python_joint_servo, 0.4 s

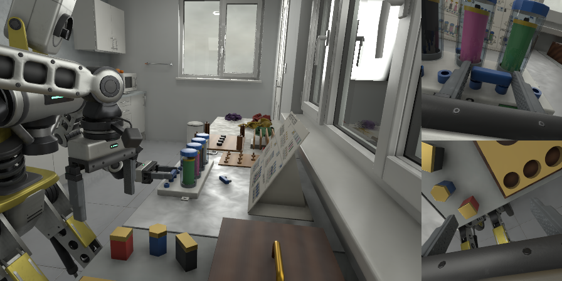R joints 129 58 -125 123 -74 79 -106, 361 -240 181, 0 0 -100, -30 -95 0, 110. L joints -47 27 -5 124 65 26 -47, 336 270 47, 100 -1 2, -1 -100 0, 62. Torso joints 326. Base. Camera 616 -694 420, -14 96 -24, 99 15 3
right.servo_j([2.251, 1.019, -2.182, 2.143, -1.286, 1.384, -1.849])
right.gripper.move(0.110)
left.servo_j([-0.813, 0.477, -0.088, 2.167, 1.134, 0.447, -0.827])
left.gripper.move(0.062)
torso.move(0.326)
base.move(0.000, 0.000, 0.000)

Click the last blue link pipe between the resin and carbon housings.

right.servo_j([2.250, 1.020, -2.183, 2.144, -1.288, 1.383, -1.849])
left.servo_j([-0.843, 0.425, -0.026, 2.247, 1.192, 0.353, -0.900])
left.gripper.move(0.068)
